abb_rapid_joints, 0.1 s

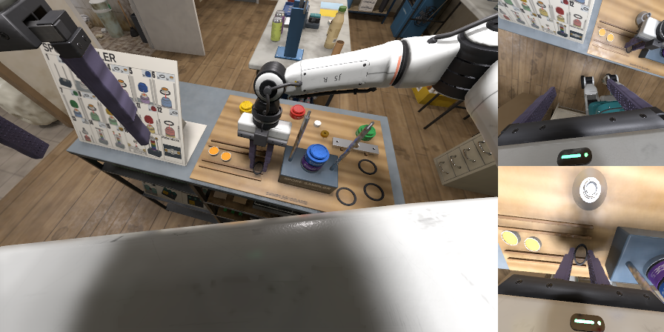R joints 92 25 -107 98 -79 74 -87, 398 -65 27, -18 7 -98, -38 -92 1, 32. L joints 150 49 -114 123 -46 92 -110, 301 197 307, 0 0 -100, 7 -100 0, 128. Torso joints 375. Base. Head -6 60. Camera 136 -7 487, 49 -5 -87, -10 -99 0
T_ROB_R: MoveAbsJ [91.9,24.6,-106.7,97.8,-79.2,73.6,-87.5], vmax, fine, tool0;
T_ROB_R: g_MoveTo 32.2;
T_ROB_L: MoveAbsJ [150.0,49.1,-113.8,122.6,-46.3,91.9,-110.3], vmax, fine, tool0;
T_ROB_L: g_MoveTo 128.0;
Set_torso [375.3];
Set_base [0.0,0.0,0.0];
Set_head [-5.8,60.2];

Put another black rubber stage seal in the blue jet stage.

T_ROB_R: MoveAbsJ [96.5,25.5,-106.9,102.2,-77.1,73.0,-78.8], vmax, fine, tool0;
T_ROB_R: g_MoveTo 30.9;
Set_base [-0.1,0.0,0.0];
